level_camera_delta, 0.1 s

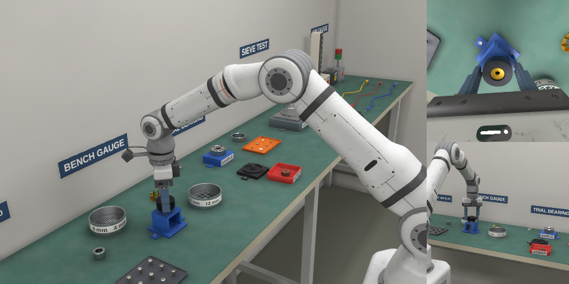R -152 591 1021, 0 100 -1, -16 1 99, 59. Camera 675, -1 38 92, 100 3 0

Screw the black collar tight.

R500500500500438501500
